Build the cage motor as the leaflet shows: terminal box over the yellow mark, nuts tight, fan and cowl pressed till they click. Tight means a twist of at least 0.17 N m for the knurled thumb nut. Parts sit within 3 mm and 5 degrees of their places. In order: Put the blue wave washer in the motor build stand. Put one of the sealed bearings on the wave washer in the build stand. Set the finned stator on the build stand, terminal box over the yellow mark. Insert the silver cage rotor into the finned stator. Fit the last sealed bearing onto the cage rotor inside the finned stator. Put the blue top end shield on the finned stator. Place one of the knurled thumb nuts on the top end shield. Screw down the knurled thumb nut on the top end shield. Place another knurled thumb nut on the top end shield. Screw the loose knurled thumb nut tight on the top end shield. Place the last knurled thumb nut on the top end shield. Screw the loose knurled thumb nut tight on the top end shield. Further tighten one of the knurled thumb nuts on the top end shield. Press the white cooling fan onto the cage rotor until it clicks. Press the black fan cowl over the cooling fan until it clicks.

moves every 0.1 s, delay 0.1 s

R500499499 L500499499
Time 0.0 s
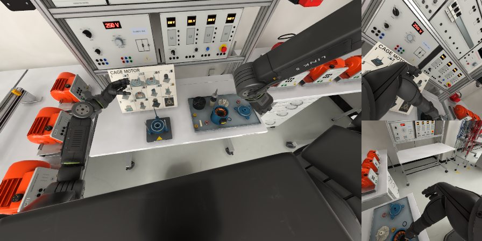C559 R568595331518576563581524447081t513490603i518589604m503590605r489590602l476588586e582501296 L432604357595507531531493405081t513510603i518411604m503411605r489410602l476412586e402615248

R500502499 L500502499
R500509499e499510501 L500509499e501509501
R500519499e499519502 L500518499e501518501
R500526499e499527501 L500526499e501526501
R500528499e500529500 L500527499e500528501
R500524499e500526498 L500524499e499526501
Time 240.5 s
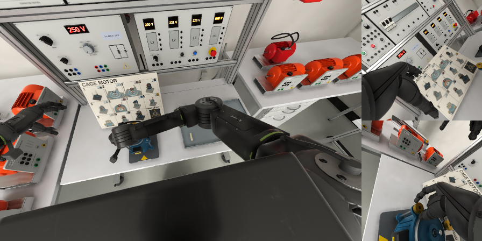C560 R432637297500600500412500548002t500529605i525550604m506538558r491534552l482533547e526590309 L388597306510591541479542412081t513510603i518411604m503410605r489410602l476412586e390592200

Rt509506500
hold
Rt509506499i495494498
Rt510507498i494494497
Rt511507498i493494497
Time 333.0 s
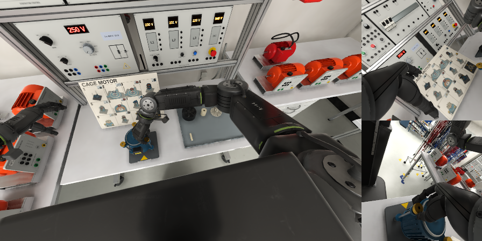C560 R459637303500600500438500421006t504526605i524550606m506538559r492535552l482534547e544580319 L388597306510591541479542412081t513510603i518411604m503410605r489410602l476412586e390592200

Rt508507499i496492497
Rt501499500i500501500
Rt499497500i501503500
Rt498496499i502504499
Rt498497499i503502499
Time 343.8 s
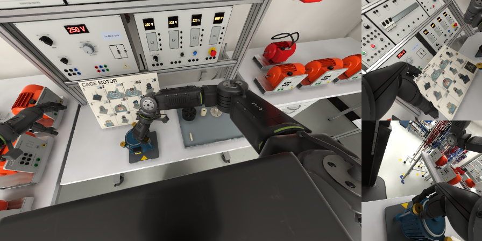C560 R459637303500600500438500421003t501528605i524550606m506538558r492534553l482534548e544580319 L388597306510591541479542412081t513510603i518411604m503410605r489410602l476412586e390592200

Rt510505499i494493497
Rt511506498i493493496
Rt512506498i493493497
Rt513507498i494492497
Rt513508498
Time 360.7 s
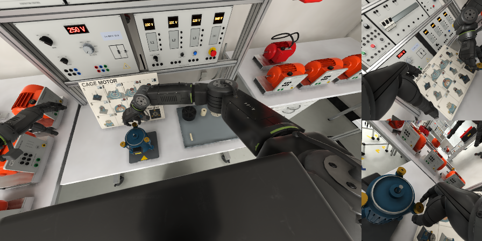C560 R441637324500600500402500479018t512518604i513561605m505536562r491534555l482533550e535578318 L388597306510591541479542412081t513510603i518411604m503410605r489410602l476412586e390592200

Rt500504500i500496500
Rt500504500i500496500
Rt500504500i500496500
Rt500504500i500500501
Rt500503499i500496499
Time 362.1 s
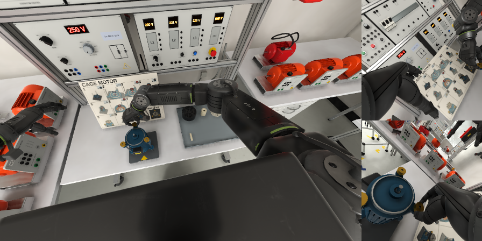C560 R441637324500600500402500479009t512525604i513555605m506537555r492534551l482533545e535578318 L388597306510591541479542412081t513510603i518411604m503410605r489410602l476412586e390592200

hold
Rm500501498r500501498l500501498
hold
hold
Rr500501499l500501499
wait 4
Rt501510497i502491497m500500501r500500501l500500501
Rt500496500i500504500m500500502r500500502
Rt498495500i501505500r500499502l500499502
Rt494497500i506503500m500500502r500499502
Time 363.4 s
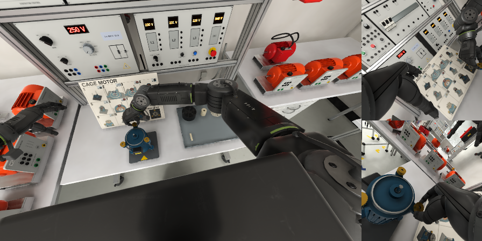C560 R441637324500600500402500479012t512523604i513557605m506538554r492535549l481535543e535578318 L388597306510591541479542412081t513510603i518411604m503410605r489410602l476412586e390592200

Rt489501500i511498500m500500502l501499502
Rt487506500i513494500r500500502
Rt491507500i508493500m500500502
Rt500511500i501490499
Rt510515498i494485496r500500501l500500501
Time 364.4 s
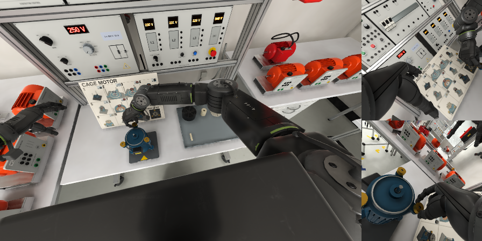C560 R441637324500600500402500479004t504528605i523551605m506537558r492535552l482533546e535578318 L388597306510591541479542412081t513510603i518411604m503410605r489410602l476412586e390592200

Rt514516494r500500501
Rt513517493i494484492
Rt513518493
Ri496482493
Rt510520492m500500501
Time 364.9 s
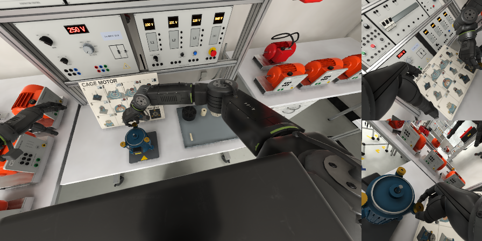C560 R441637324500600500402500479009t509525605i515555605m506537558r492535553l482533546e535578318 L388597306510591541479542412081t513510603i518411604m503410605r489410602l476412586e390592199

Rt503499499i498501500
Rt502496499i499504500
Rt501496500i499505500
Rt497497500i503503500
Rt490500500i509500500
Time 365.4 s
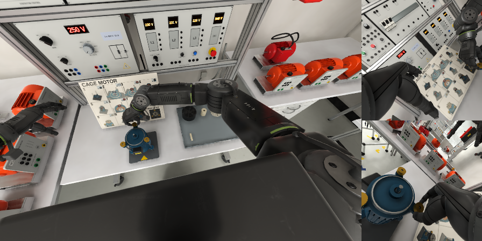C560 R441637324500600500402500479015t513521604i512559605m506537559r492535553l482533546e535578318 L388597306510591541479542412081t513510603i518411604m503410605r489410602l476412586e390592200

Rt486505500i513495500
Rt487507500i512493500
Rt495509500i505491499
Rt506514499i497487497
Rt514518497i492483494
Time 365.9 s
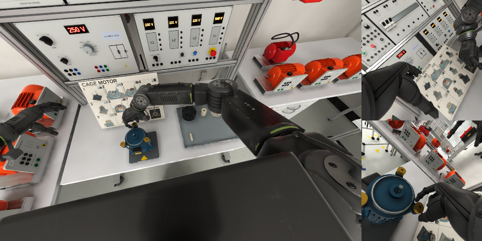C560 R441637324500600500402500479004t499528604i526552605m506537559r492535553l482533546e535578318 L388597306510591541479542412081t513510603i518411604m503410605r489410602l476412586e390592200

Rt516512498
Ri493487495
Rt515512497i493487494
Rt515513496
Rt515515495i494485493
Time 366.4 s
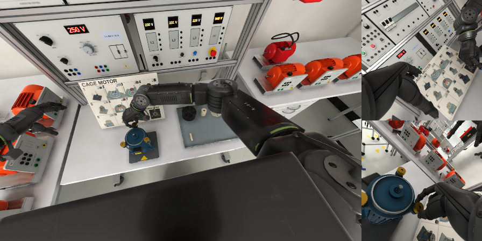C560 R441637324500600500402500479003t503528605i523551605m506537559r492535553l482533546e535578318 L388597306510591541479542412081t513510603i518411604m503410605r489410602l476412586e390592199

Rt515516494i494485493
Rt515517493i494484493
Rt514518493
hold
Rt508499500i496502500
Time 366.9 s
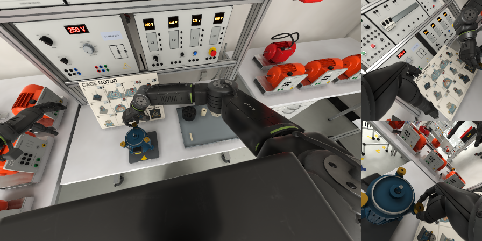C560 R441637324500600500402500479008t506525604i516554605m506537559r492535553l482533546e535579318 L388597306510591541479542412081t513510603i518411604m503410605r489410602l476412586e390592200

Rt508497500i496504500
Rt507495500i496506500
Rt502497500i500503500
Rt493499500i506501500
Rt487503500i512497500
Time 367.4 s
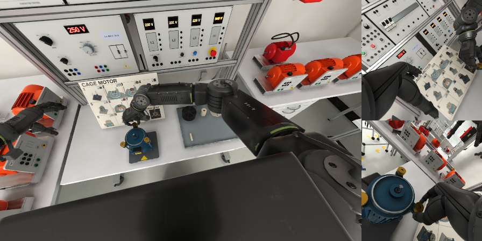C560 R441637324500600500402500479015t513521604i513560605m506537559r492535553l482533546e535578318 L388597306510591541479542412081t513510603i518411604m503410605r489410602l476412586e390592200

Rt485506500i513494500
Rt492508500i508492499
Rt502512499i500489498
Rt511517498i493484495
Rt514517496i491483493
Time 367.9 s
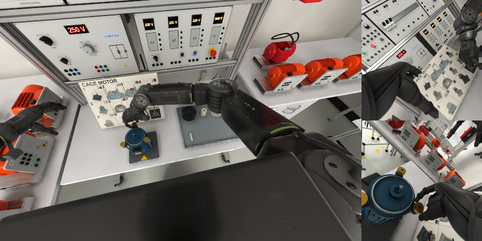C560 R441637324500600500402500479002t500529604i526551605m506537559r492535553l482533546e535578318 L388597306510591541479542412081t513510603i518411604m503410605r489410602l476412586e390592200

Rt516511498i493487495
Rt515512497
Rt516513496
Rt515514495i495486493
Rt515515494i494485493
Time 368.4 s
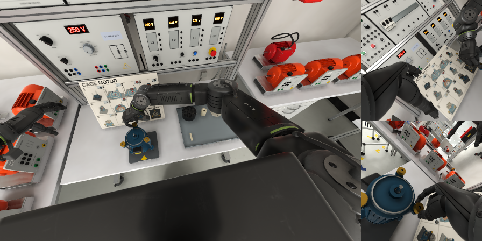C560 R441637324500600500402500479003t502529604i523551605m506537559r492535553l482533546e535578318 L388597306510591541479542412081t513510603i518411604m503410605r489410602l476412586e390592200

Rt515516494i494484493
Rt515517493
hold
Rt515519493
Rt510497501i495503500
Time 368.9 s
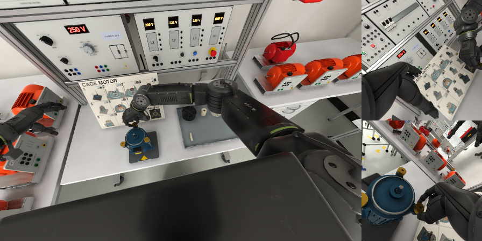C560 R441637324500600500402500479007t504526603i517553605m506537559r492535553l482533546e535579318 L388597306510591541479542412081t513510603i518411604m503410605r489410602l476412586e390592200

Rt510494501i495506500
Rt508494501i496506500
Rt498497500i503503500
Rt490501500i510499500
Rt486506500i513495500
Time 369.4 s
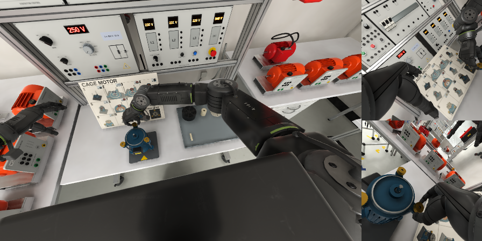C560 R441637324500600500402500479016t511520604i515560605m506537559r492535553l482533546e535578318 L388597306510591541479542412081t513510603i518411604m503410605r489410602l476412586e390592200

Rt489508500i511493500
Rt497510500i503491499
Rt508514498i495486496
Rt513518496i491482493
Rt516511498i493486495
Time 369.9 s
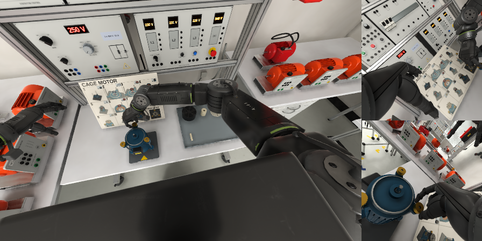C560 R441637324500600500402500479001t501530605i525550605m506537559r492535553l482533546e535578318 L388597306510591541479542412081t513510603i518411604m503410605r489410602l476412586e390592200

Rt515511498i494487495
Rt515512497
Rt515513495i494486493
Rt515514495i493485493
Rt516515494
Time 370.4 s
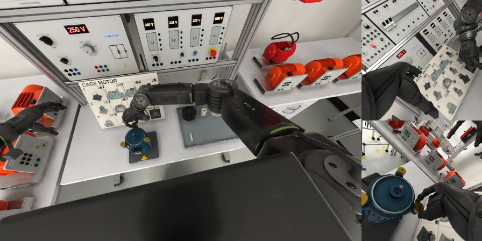C560 R441637324500600500402500479003t502529604i522551605m506537559r492535553l482533546e535579318 L388597306510591541479542412081t513510603i518411604m503410605r489410602l476412586e390592199

Rt516517494
Rt516518493
hold
Rt510498501i497502500
Rt510494501i496505500
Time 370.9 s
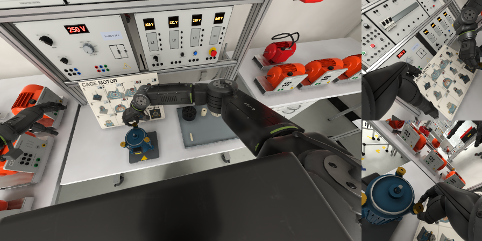C560 R441637324500600500402500479006t504527603i516554605m506537559r492535553l482533546e535579318 L388597306510591541479542412081t513510603i518411604m503410605r489410602l476412586e390592199

Rt510493501i497506500
Rt502496500i501503500
Rt492500500i507500500
Rt486504500i512496500
Rt487507500i513494500
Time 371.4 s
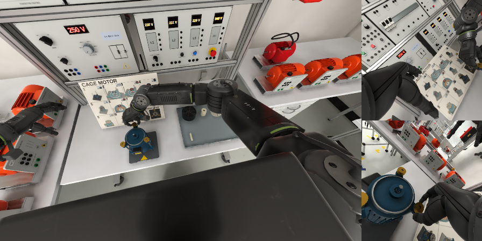C560 R441637324500600500402500479015t508521605i517559605m506537559r492535553l482533546e535578318 L388597306510591541479542412081t513510603i518411604m503410605r489410602l476412586e390592200

Rt494509499i507492499
Rt504513499i498488497
Rt512517497i492483494
Rt514517497i492483494
Rt515511498i493487495
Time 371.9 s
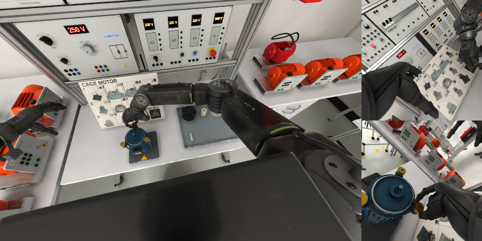C560 R441637324500600500402500479001t501530604i524550604m506537559r492535553l482533546e535578318 L388597306510591541479542412081t513510603i518411604m503410605r489410602l476412586e390592200

Rt515512497
Rt515513496i493486494
Rt515514495i494485493
Rt515516494
hold
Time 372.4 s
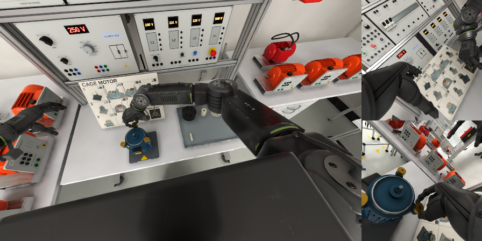C560 R441637324500600500402500479004t502528604i521552605m506537559r492535553l482533546e535579318 L388597306510591541479542412081t513510603i518411604m503410605r489410602l476412586e390592200

Rt516517493i496484493
hold
hold
Rt511495501i496503500
Rt510492501i496506500
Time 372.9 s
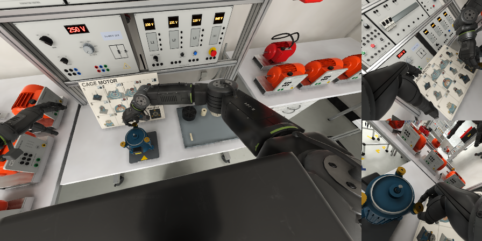C560 R441637324500600500402500479006t504527603i516554605m506537559r492535553l482533546e535579318 L388598306510591541479542412081t513510603i518411604m503410605r489410602l476412586e390592199

Rt508493501
Rt498497500i504502499
Rt489502500i511498500
Rt486506500i514495500
Rt490508500i510493500
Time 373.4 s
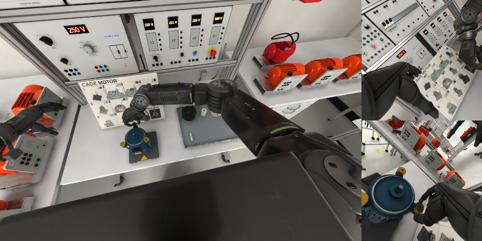C560 R441637324500600500402500479014t505521604i520558605m506537559r492535553l482533546e535578318 L388597306510591541479542412081t513510603i518411604m503410605r489410602l476412586e390592200

Rt499511500i501490499
Rt509516499i493485496
Rt514518497i491482494
Rt516511498i493487495
hold
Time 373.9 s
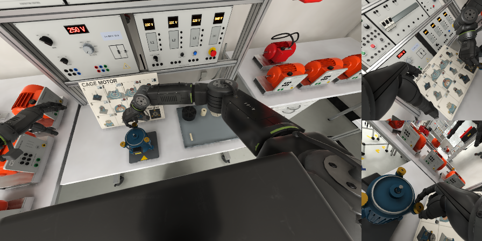C560 R441637324500600500402500479002t501530605i524551605m506537559r492535553l482533546e535578318 L388597306510591541479542412081t513510603i518411604m503410605r489410602l476412586e390592200

Rt515512496
Rt515514495i495486493
Rt515515494i494485492
Rt515516494
Rt515517493
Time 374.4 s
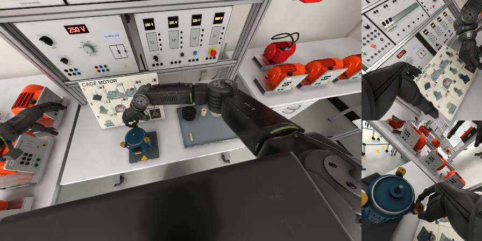C560 R441637324500600500402500479005t502528604i519553605m506537559r492535553l482533546e535579318 L388597306510591541479542412081t513510603i518411604m503410605r489410602l476412586e390592200

Ri499482494
hold
Rt510497501i497502500
Rt511493501i497505500
Rt510493501i497505500
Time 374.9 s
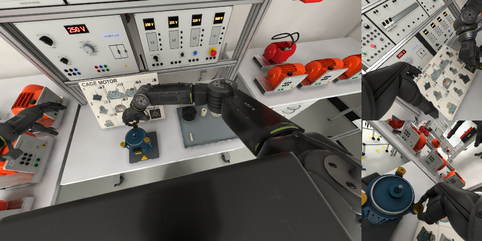C560 R441637324500600500402500479011t509524604i513557605m506537559r492535553l482533546e535578318 L388597306510591541479542412081t513510603i518411604m503410605r489410602l476412586e390592199

Rt501496500i502503499
Rt491500500i509500500
Rt486505500i513496500
Rt487507500i512494500
Rt495509500i505491499
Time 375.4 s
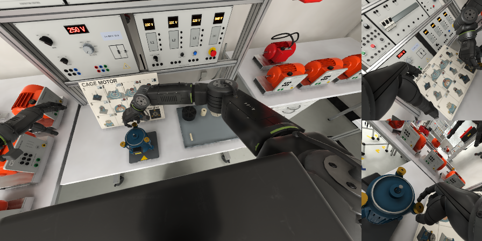C560 R441637324500600500402500479011t500524604i525556605m506537559r492535553l482533546e535578318 L388597306510591541479542412081t513510603i518411604m503410605r489410602l476412586e390592200

Rt506514499i497487497
Rt513518497i491483494
Rt516512498i492486495
hold
Rt515512497i495487495
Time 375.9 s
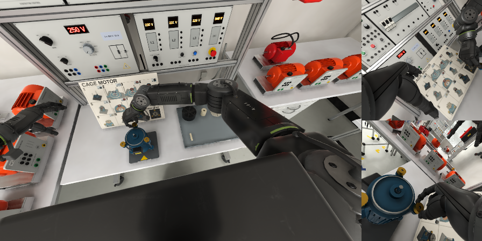C560 R441637324500600500402500479003t502529605i522551605m506537559r492535553l482533546e535578318 L388597306510591541479542412081t513510603i518411604m503410605r489410602l476412586e390592200

Rt515514496i495486494
Rt515515494i495485493
Rt515516494
Rt516517493i496484493
Ri496484493
hold
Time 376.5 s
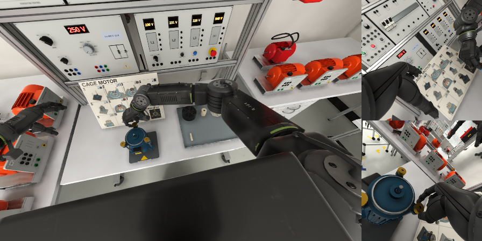C560 R441637324500600500402500479005t502528603i518553605m506537559r492535553l482533546e535579318 L388597306510591541479542412081t513510603i518411604m503410605r489410602l476412586e390592200

Rt511497501i494502500
Rt510494501i496504500
Rt510493501i497506500
Rt503496500i500504500
Rt494499500i506501500
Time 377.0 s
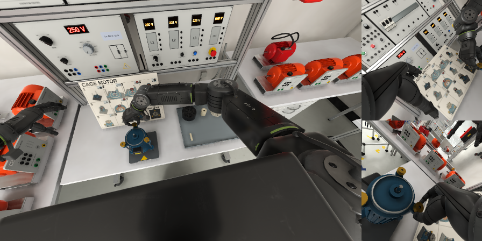C560 R441637324500600500402500479015t513521604i512560605m506537559r492535553l482533546e535578318 L388597306510591541479542412081t513510603i518411604m503410605r489410602l476412586e390592199

Rt488503500i512497500
Rt486506500i513493500
Rt491508500i508492499
Rt502512499i500489498
Rt511517498i493484495
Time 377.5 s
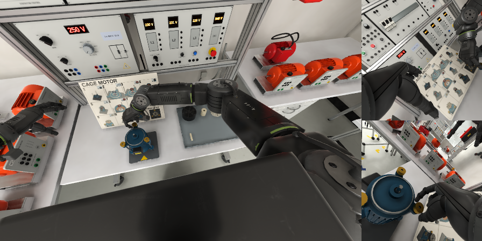C560 R441637324500600500402500479004t499528604i526551604m506537559r492535553l482533546e535578318 L388597306510591541479542412081t513510603i518411604m503410605r489410602l476412586e390592199

Rt514517497i491483494
Rt516511498i493487495
Rt515512497
Rt516513496
Rt515514495i495486493
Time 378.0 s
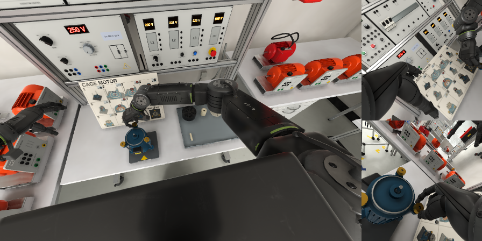C560 R441637324500600500402500479003t503528604i523551605m506537559r492535553l482533546e535578318 L388597306510591541479542412081t513510603i518411604m503410605r489410602l476412586e390592200

Rt515516494i494485493
Rt515516494
Rt515517493i495484493
hold
hold
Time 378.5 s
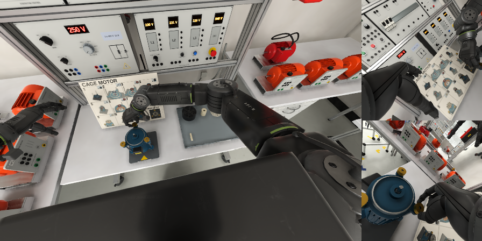C560 R441637324500600500402500479006t503527603i516554605m506537559r492535553l482533546e535579318 L388597306510591541480542412081t513510603i518411604m503410605r489410602l476412586e390592200

R502499499t510513496i499486495
Rt510502500i498497499
Rt510493501i497506500
hold
hold
